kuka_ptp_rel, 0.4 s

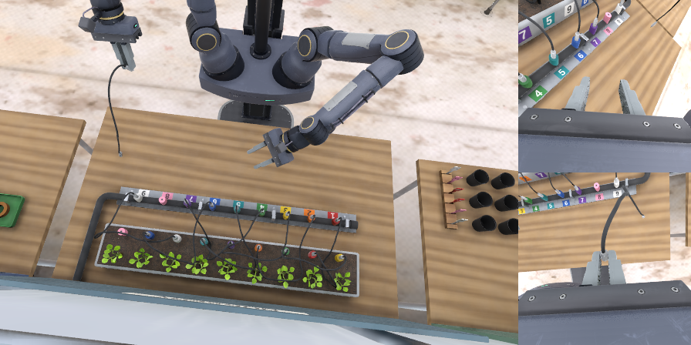R joints 68 -22 37 92 11 81 -29, 352 -342 1246, 33 9 -94, -4 -99 -11, 10. L joints 31 41 48 108 -5 26 -44, 490 29 1011, 22 -74 -64, -80 -51 31, 43. Torso joints 542. Base. Camera 891 38 1957, -35 1 -94, -10 99 5

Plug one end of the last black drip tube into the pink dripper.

R: PTP_REL {A1 -0.49, A2 0.75, A3 1.53, A4 -12.59, A5 -2.81, A6 8.48, A7 -3.12}
R: GRIP(0.3)
L: PTP_REL {A1 -19.90, A2 2.65, A3 -7.24, A4 3.37, A5 -4.74, A6 -13.47, A7 3.26}
